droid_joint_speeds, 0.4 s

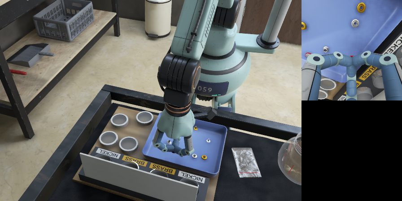R joints 12 22 100 4 45 -7, 475 -103 50, 1 1 -100, 99 -14 1, 0, tips 0 -6 132, 7 4 133, -7 4 133. Torso joints 105. Base. Camera 982 -84 668, -74 -12 -66, -16 99 0

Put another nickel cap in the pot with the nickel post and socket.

[0.38, 0.30, -0.62, 0.08, 0.35, -0.50, 1.00, 0.000, 0.003, -0.002, -0.006, -0.004, -0.006, 0.008, -0.004, -0.010, 0.000, 0.000, 0.000, 0.000]
